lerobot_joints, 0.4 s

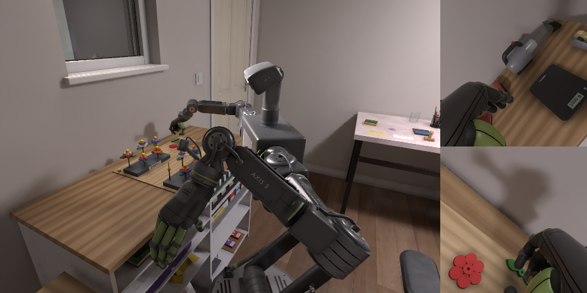R joints 111 99 -107 93 70 -61 30, 399 -627 68, 0 0 -100, 85 -52 0, 13, tips 17 27 107, 17 67 107, 7 43 74, -10 40 65, -21 39 59. L joints 83 93 -45 124 76 -107 62, 335 454 237, 0 0 -100, -77 -64 0, 96, tips 15 12 123, 21 -106 124, 4 -106 125, -13 -107 122, -28 -104 102. Torso joints 363. Base. Camera 297 882 637, -10 -91 -40, -99 10 1
{"right_j1.pos": 111.1, "right_j2.pos": 99.1, "right_j3.pos": -107.1, "right_j4.pos": 92.9, "right_j5.pos": 69.6, "right_j6.pos": -60.7, "right_j7.pos": 29.7, "right_grip.pos": 13, "right_thumb_x.pos": 17.2, "right_thumb_y.pos": 27.3, "right_thumb_z.pos": 106.5, "right_index_x.pos": 17.5, "right_index_y.pos": 66.6, "right_index_z.pos": 107.5, "right_middle_x.pos": 6.7, "right_middle_y.pos": 43.3, "right_middle_z.pos": 73.6, "right_ring_x.pos": -9.5, "right_ring_y.pos": 40.4, "right_ring_z.pos": 65.4, "right_little_x.pos": -21.4, "right_little_y.pos": 39.4, "right_little_z.pos": 59.1, "left_j1.pos": 82.9, "left_j2.pos": 93.2, "left_j3.pos": -44.6, "left_j4.pos": 124.2, "left_j5.pos": 76.1, "left_j6.pos": -107.2, "left_j7.pos": 61.7, "left_grip.pos": 100, "left_thumb_x.pos": 15.0, "left_thumb_y.pos": 12.0, "left_thumb_z.pos": 123.1, "left_index_x.pos": 21.1, "left_index_y.pos": -105.6, "left_index_z.pos": 124.2, "left_middle_x.pos": 4.0, "left_middle_y.pos": -106.2, "left_middle_z.pos": 125.3, "left_ring_x.pos": -12.6, "left_ring_y.pos": -106.9, "left_ring_z.pos": 121.5, "left_little_x.pos": -28.2, "left_little_y.pos": -104.4, "left_little_z.pos": 102.2, "t1.pos": 363.1, "forward.pos": 0.0, "left.pos": 0.0, "turn_left.pos": 0.0}

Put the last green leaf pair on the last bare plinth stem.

{"right_j1.pos": 106.6, "right_j2.pos": 92.2, "right_j3.pos": -110.1, "right_j4.pos": 81.0, "right_j5.pos": 65.4, "right_j6.pos": -57.5, "right_j7.pos": 43.5, "right_grip.pos": 14, "right_thumb_x.pos": 17.2, "right_thumb_y.pos": 27.2, "right_thumb_z.pos": 106.5, "right_index_x.pos": 17.5, "right_index_y.pos": 66.6, "right_index_z.pos": 107.4, "right_middle_x.pos": 6.7, "right_middle_y.pos": 43.3, "right_middle_z.pos": 73.7, "right_ring_x.pos": -9.5, "right_ring_y.pos": 40.4, "right_ring_z.pos": 65.0, "right_little_x.pos": -20.5, "right_little_y.pos": 39.8, "right_little_z.pos": 58.3, "left_j1.pos": 82.9, "left_j2.pos": 93.2, "left_j3.pos": -44.6, "left_j4.pos": 124.3, "left_j5.pos": 76.1, "left_j6.pos": -107.2, "left_j7.pos": 61.7, "left_grip.pos": 100, "left_thumb_x.pos": 15.0, "left_thumb_y.pos": 12.0, "left_thumb_z.pos": 123.1, "left_index_x.pos": 21.1, "left_index_y.pos": -105.6, "left_index_z.pos": 124.2, "left_middle_x.pos": 4.0, "left_middle_y.pos": -106.2, "left_middle_z.pos": 125.3, "left_ring_x.pos": -12.6, "left_ring_y.pos": -106.9, "left_ring_z.pos": 121.5, "left_little_x.pos": -28.2, "left_little_y.pos": -104.3, "left_little_z.pos": 102.2, "t1.pos": 363.1, "forward.pos": 0.1, "left.pos": -0.1, "turn_left.pos": 0.0}
